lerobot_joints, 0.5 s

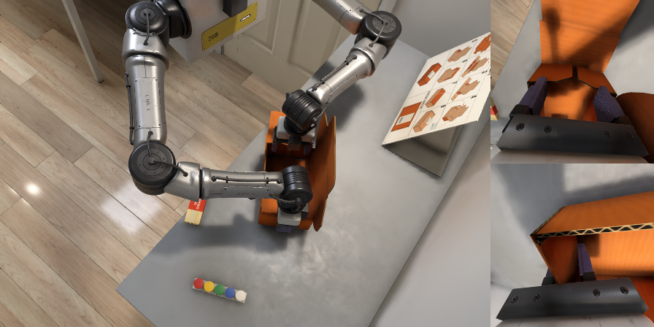R joints 79 39 -88 90 71 -87 9, 597 -237 885, 12 -13 -98, -66 73 -18, 20. L joints 87 6 -91 95 86 -88 42, 455 -85 939, 0 0 -100, 74 68 0, 79. Torso joints 286. Base. Camera 758 -595 1893, -32 35 -88, 66 75 6
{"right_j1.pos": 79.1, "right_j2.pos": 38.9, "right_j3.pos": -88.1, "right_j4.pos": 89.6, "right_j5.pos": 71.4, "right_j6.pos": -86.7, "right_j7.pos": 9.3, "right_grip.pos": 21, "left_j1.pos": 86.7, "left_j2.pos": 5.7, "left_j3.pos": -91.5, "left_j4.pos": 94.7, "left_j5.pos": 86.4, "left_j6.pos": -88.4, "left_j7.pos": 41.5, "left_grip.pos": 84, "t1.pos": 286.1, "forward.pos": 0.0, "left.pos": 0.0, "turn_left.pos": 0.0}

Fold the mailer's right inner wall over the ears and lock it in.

{"right_j1.pos": 77.8, "right_j2.pos": 38.5, "right_j3.pos": -89.6, "right_j4.pos": 90.2, "right_j5.pos": 68.9, "right_j6.pos": -85.3, "right_j7.pos": 11.1, "right_grip.pos": 15, "left_j1.pos": 85.8, "left_j2.pos": 6.2, "left_j3.pos": -92.3, "left_j4.pos": 95.6, "left_j5.pos": 85.6, "left_j6.pos": -87.8, "left_j7.pos": 42.0, "left_grip.pos": 84, "t1.pos": 284.6, "forward.pos": -0.2, "left.pos": 0.0, "turn_left.pos": 0.0}
